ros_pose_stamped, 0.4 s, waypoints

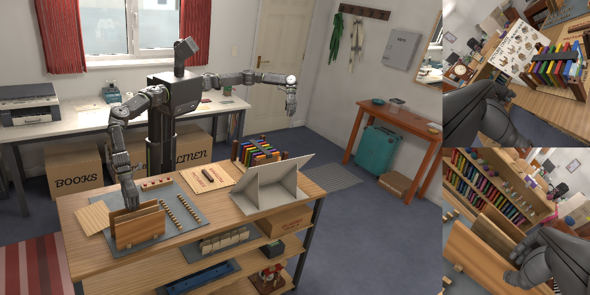R 507 -671 155, 0 0 -100, 96 -29 0, 19, tips 13 24 105, 18 55 106, 3 55 105, -11 56 102, -23 57 92. L 556 498 305, 0 0 -100, -64 77 0, 81, tips 13 10 103, 18 -89 104, 3 -90 105, -11 -90 102, -24 -88 86. Base. Camera 1449 -1305 1079, -54 69 -48, 75 65 9
right_pose: {position: {x: 0.5067, y: -0.6705, z: 0.1551}, orientation: {x: -0.802, y: -0.598, z: 0.000, w: 0.002}}
right_gripper: {position: 0.0186}
right_thumb: {thumb_x: 0.0128, thumb_y: 0.0238, thumb_z: 0.1048}
right_index: {index_x: 0.0179, index_y: 0.0548, index_z: 0.1057}
right_middle: {middle_x: 0.0032, middle_y: 0.0552, middle_z: 0.1053}
right_ring: {ring_x: -0.0108, ring_y: 0.0555, ring_z: 0.1023}
right_little: {little_x: -0.0227, little_y: 0.0570, little_z: 0.0922}
left_pose: {position: {x: 0.5560, y: 0.4978, z: 0.3047}, orientation: {x: 0.340, y: -0.940, z: 0.001, w: 0.001}}
left_gripper: {position: 0.0806}
left_thumb: {thumb_x: 0.0127, thumb_y: 0.0103, thumb_z: 0.1033}
left_index: {index_x: 0.0177, index_y: -0.0890, index_z: 0.1043}
left_middle: {middle_x: 0.0034, middle_y: -0.0895, middle_z: 0.1053}
left_ring: {ring_x: -0.0106, ring_y: -0.0901, ring_z: 0.1021}
left_little: {little_x: -0.0237, little_y: -0.0879, little_z: 0.0858}
base: {forward: 0.0000, left: 0.0000, turn_left: 0.000}

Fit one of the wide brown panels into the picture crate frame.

right_pose: {position: {x: 0.5059, y: -0.6707, z: 0.1469}, orientation: {x: -0.802, y: -0.597, z: 0.001, w: 0.002}}
right_gripper: {position: 0.0184}
right_thumb: {thumb_x: 0.0127, thumb_y: 0.0241, thumb_z: 0.1043}
right_middle: {middle_x: 0.0032, middle_y: 0.0551, middle_z: 0.1053}
right_little: {little_x: -0.0227, little_y: 0.0568, little_z: 0.0922}
left_pose: {position: {x: 0.5560, y: 0.4978, z: 0.3047}, orientation: {x: 0.340, y: -0.940, z: 0.002, w: 0.001}}
